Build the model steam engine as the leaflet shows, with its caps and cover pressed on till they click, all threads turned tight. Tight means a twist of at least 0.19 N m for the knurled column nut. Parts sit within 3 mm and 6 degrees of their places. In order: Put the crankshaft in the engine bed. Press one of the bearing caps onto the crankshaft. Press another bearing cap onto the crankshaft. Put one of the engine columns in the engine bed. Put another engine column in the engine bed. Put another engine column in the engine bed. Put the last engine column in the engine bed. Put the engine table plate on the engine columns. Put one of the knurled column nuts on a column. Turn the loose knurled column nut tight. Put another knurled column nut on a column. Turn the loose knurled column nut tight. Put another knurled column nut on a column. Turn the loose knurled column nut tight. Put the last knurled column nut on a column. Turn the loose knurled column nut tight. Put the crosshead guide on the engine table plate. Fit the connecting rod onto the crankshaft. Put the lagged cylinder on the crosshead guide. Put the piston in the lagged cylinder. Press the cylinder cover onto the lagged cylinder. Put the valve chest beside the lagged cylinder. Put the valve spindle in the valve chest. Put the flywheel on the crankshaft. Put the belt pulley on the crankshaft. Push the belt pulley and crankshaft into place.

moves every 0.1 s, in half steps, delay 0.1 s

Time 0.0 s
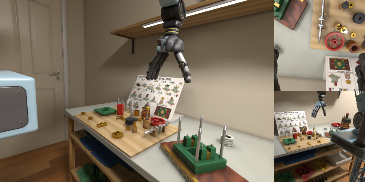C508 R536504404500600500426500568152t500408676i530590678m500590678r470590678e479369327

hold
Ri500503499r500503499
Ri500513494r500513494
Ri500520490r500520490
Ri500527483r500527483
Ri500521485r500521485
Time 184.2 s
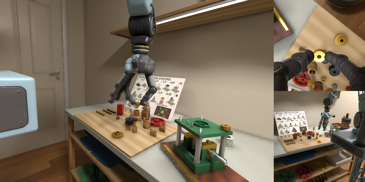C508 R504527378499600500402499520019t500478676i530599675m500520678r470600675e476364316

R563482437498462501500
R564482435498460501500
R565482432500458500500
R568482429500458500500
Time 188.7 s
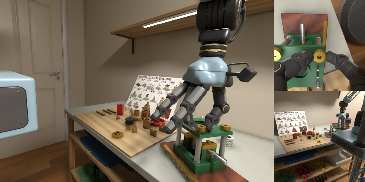C508 R545532336496600500401497483019t500478675i530615665m500520678r470623658e496376279

R500500500498608501500
R498500501498608501500
R498500501500606500500
R500500500500606500500
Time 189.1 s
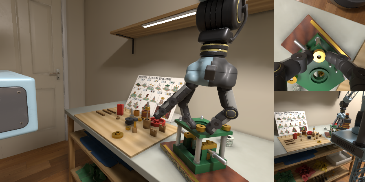C508 R545532336497600502420496560019t500477675i530615665m500520678r470623658e492372289

R500498500500604500500t500500501i500503498r500503497
R500500500500602500500t500501502
R498500501500602500500t500503502
R500500500498602501500i500502498
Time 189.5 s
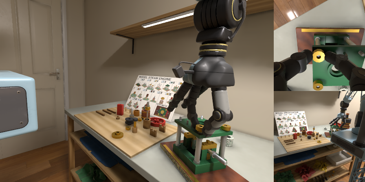C508 R545532336499600504485496599020t500476677i530617664m500519678r470626656e488369297

R500500500498600501500t500506499i500502498
R500500500500598500500t500506497
R500500500499598498500
R500500500500598500500
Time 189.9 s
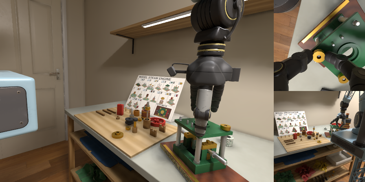C508 R545532336502600503556496583020t500477677i530619662m500520678r470626655e484367307

R498498501500596500500
R500498500500596500500
R500498500498598501500
R500498500498598501500
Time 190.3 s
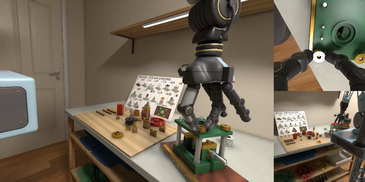C508 R545532336503600501597496524020t500477676i530619662m500520678r470626655e480367316

R500498500500598500500
R500498500499596498500
R498498501498588501500
R499498503498570501500
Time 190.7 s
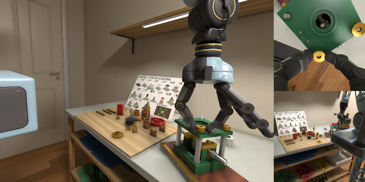C508 R545532335503600499589496454020t500477676i530619662m500520678r470626655e478367326

R500498500500538500500
hold
hold
R500498500t500500499i500505496m500493498
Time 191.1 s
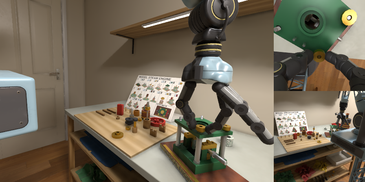C508 R545532335503600498574497433020t500477676i530619662m500520678r470626655e476368330

R500494500t500500499i500502498m500497499
R498488501496490495500t500501500i500499501m500501500
R498486501493476492500t500501500
R498490501495454493500t500500501
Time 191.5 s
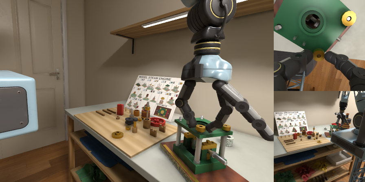C508 R545530336505600496578494438022t500476676i530621660m500521678r470626655e475368330

R500496500499436496500t500498500m500502500
R501500497500424500500t500495500i500502498m500505500r500499501
R499500498500414500500i500503497m500505500
R500500500500410500500i500504496
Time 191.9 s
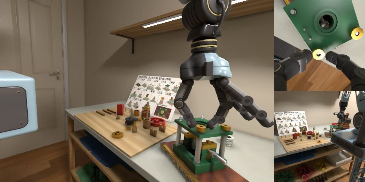C508 R545530336509600498598491482027t500474676i530621661m500524678r470626656e474366325

R499498498500410500500r500499501
R500498500500410500500i500502498
R500500500501410502500
R502500499503412501500
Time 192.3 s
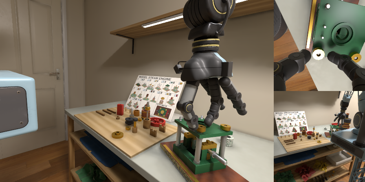C508 R545530336508600503587491548031t500472676i530624657m500526678r470625656e477365314

R501500497503412501500
R499500498500410500500
R500500500500408500500e524508447
R502500499500408500500
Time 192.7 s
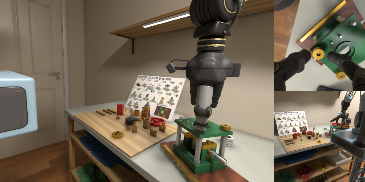C508 R545530336504600508538492592031t500471676i530624657m500526678r470625657e481366304

R501498497501406502500
R500500500501402502500
R501500502502400499500
R502500499502396499500
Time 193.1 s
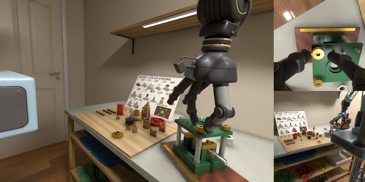C508 R545529336497600508468492594032t500471676i530624657m500526678r470625657e486368293

R502500499500394500500
R501502502500392500500
R501502502500392500500
R500500500500392500500
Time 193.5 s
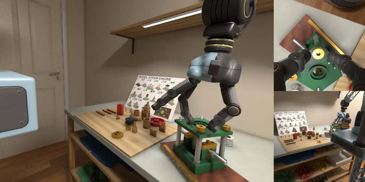C508 R545530336492600504410491542032t500471676i530624657m500526678r470625657e492372285

R501500502500396500500
R501502502500408500500
R500502500500428500500
R498508501498460501500
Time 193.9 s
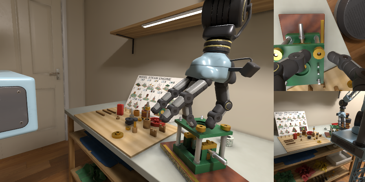C508 R545530336492600498405491472032t500471676i530624657m500526678r470625657e497377278

R498512501500486500500
R500510500500498500500
R499504498
hold
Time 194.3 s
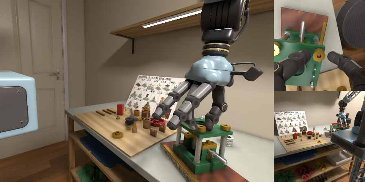C508 R545532336492600497409491460032t500471676i530624657m500526678r470625657e499378277

hold
Rt500506500i500502498m500489500r500502499
Rm500481494
Rm500480494
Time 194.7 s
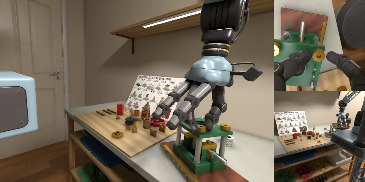C508 R545532336492600497409491461024t500474676i530625656m500521678r470627655e499378277

Rt500504499m500479491
Rt500506498m500479491
Rt500509497
Rt500511496
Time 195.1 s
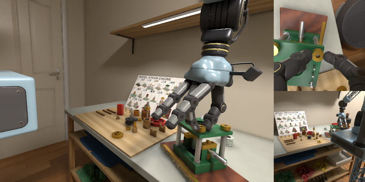C508 R544532336492600497409491461020t500474677i530626655m500517677r470625657e499378277

Rt500513495
Rt500515494
hold
hold
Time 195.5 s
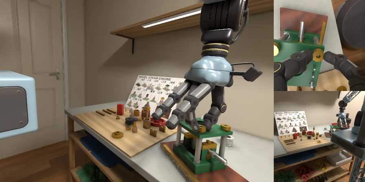C508 R545532336492600497408491461019t500476676i530626655m500518677r470625657e499378277

R503498501500530500500
R503498501500562500500
R503498501500588500500
R502498499500604500500
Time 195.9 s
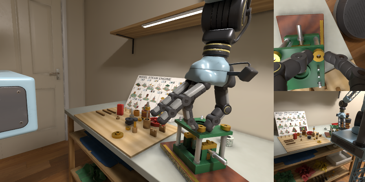C508 R545532336491600499401491489018t500477675i530626655m500518677r470625657e498377279

R500498500499612498500
R500496500499612498500
R499496498500610500500
R499498498500608500500
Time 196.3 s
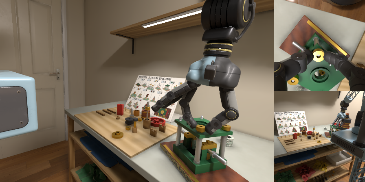C508 R545532336493600506425491565018t500477675i530626655m500518677r470625657e493373286

R500498500500604500500
R500498500500602500500
R499498498500600500500
R498498501500596500500
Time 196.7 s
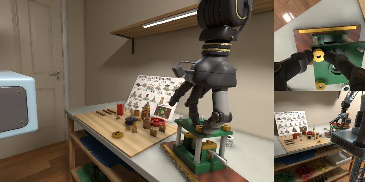C508 R545532336499600509492491599018t500477675i530626655m500518677r470625657e488369295

R498498501500594500500
R498498501500594500500
R498498501497592499500
R498498501498590501500
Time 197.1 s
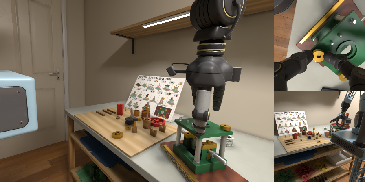C508 R545532336505600508559491580018t500477675i530626655m500518677r470625657e483366304

R498498501500588500500
R498498501500588500500
R498500501498588501500
R498500501498588501500
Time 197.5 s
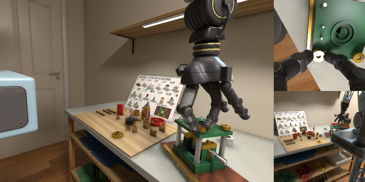C508 R545532336508600503596491526018t500477675i530626655m500518677r470625657e479366315

R498498501498590501500
R498498501498592501500
R499500503498586501500
R499500503498578501500
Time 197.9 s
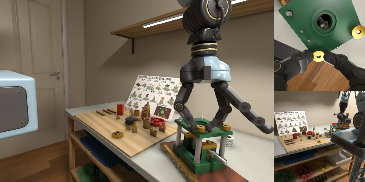C508 R545532335508600497591492460018t500477675i530626655m500518677r470625657e475367327

R499500503500554500500
R498500501500524500500
hold
hold
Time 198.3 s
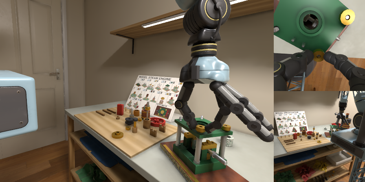C508 R545532335507600495574491433018t500477675i530626655m500518677r470625657e473368334

R498498501t500500501m500485494r500501499
R498496501498498501500t500500501m500495499
R498490501500488500500t500500499m500501500r500501500
R498486501500474500500t500501499
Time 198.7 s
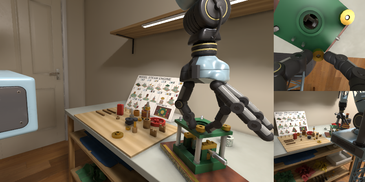C508 R545531335506600494575491434021t500475676i530626655m500519678r470624658e473368335

R498488501500454500500t500500499m500500499
R500496500500438500500t500498500m500502500r500500501
R499500498500422500500t500495500i500499501m500506500r500501500
R499500498500414500500t500496500
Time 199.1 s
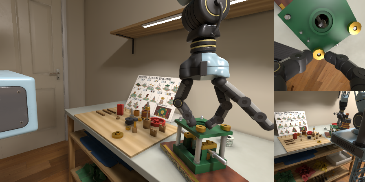C508 R545530336508600497594491466022t500475675i530626655m500520677r470625657e473366329

R499498498500410500500m500504500
R500500500500410500500i500499501
R502500499503410501500
R501500497503410501500
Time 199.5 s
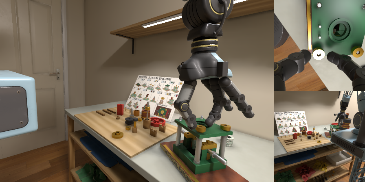C508 R545530336509600502594491532030t500472675i530625656m500525678r470625657e476365318

R501498497500410500500
R500498500500410500500
R500500500501412502500
R501500497501410502500
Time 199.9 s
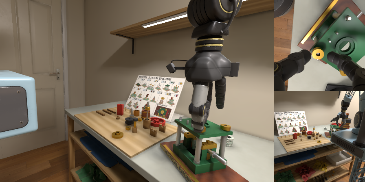C508 R545529336505600507553492584030t500472675i530625656m500525678r470625657e479365307

R502500499502408499500e526510446
R500498500502406499500
R502500499500402500500
R501502502501398502500
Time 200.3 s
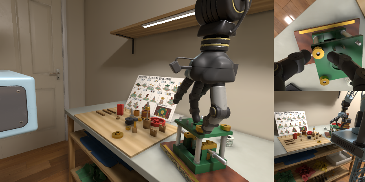C508 R545529336499600509486491599030t500472675i530625656m500525678r470625657e484367297

R501500502501396502500
R502500499500394500500
R500500500500394500500
R501502502500392500500
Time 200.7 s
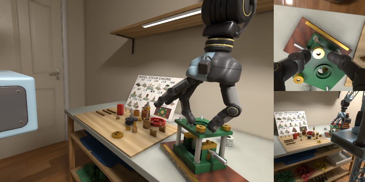C508 R545529336493600505420491560030t500472675i530625656m500525678r470625657e490370288

R500500500500392500500
R500500500500396500500
R501500502500408500500
R501502502500428500500
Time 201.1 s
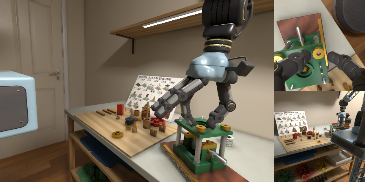C508 R545529336491600499401491486030t500472675i530625656m500525678r470625657e495375281

R498510501500458500500
R498516501
R500512500
hold
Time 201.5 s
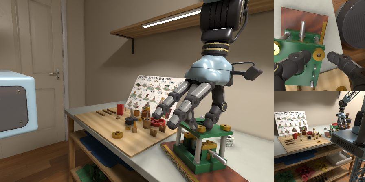C508 R545532336492600497409491460030t500472675i530625656m500525678r470625657e498377279

hold
hold
Rt500506500i500502499m500489500r500501499
Rm500482495
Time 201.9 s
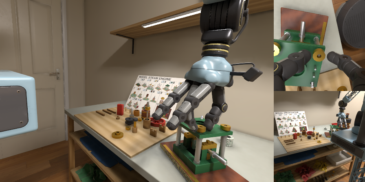C508 R545532336492600497408491461030t500472675i530625656m500525678r470625657e499377279

Rm500482494
Rt500504500m500479491r500501499
Rt500506500
Rt500509499m500480491
Rt500511498
Rt500513497
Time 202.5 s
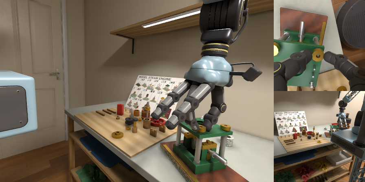C508 R544532336492600497408491461020t500475677i530627655m500518677r470626655e498377279

Rt500515496
hold
hold
hold
